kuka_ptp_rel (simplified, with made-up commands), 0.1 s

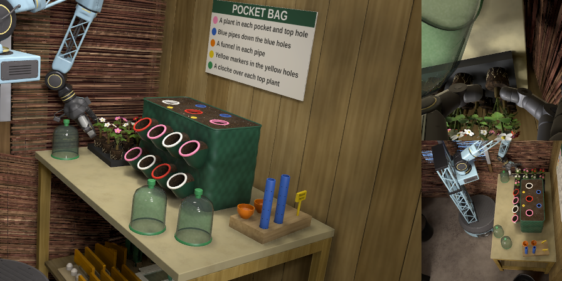R joints 3 63 22 127 -123 56 83, 597 34 76, 42 -39 -82, 69 72 0, 26, tips 0 -26 158, 30 118 163, 0 23 160, -30 125 156. Torso joints 610. Camera -952 -1412 682, 84 47 -27, 52 -85 11

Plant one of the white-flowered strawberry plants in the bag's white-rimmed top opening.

PTP_REL {A1 0.30, A2 0.02, A3 -0.30, A4 -0.70, A5 -0.06, A6 -0.61, A7 -0.68}
GRIP(20.4)
SET_thumb({thumb_x 0.0, thumb_y 1.4, thumb_z -0.5})
SET_index({index_x 0.0, index_y -5.5, index_z 4.4})
SET_middle({middle_x 0.0, middle_y -2.7, middle_z -1.1})
SET_ring({ring_x 0.0, ring_y -3.6, ring_z 3.0})
